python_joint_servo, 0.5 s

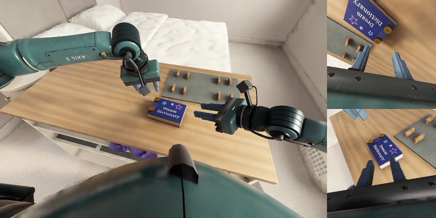R joints 44 66 -64 135 -130 30 19, 405 -91 141, 50 72 -48, 82 -57 -1, 35. L joints 88 38 -86 113 -107 83 -94, 472 100 161, 33 -10 -94, -15 98 -15, 50. Torso joints 330. Base. Head 6 50. Camera 106 8 493, 64 6 -77, 10 -100 0
right.servo_j([0.774, 1.149, -1.117, 2.349, -2.265, 0.532, 0.326])
right.gripper.move(0.035)
left.servo_j([1.544, 0.662, -1.500, 1.972, -1.867, 1.448, -1.646])
left.gripper.move(0.050)
torso.move(0.330)
base.move(0.000, 0.000, 0.000)
head.move(0.099, 0.874)

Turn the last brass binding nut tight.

finish()
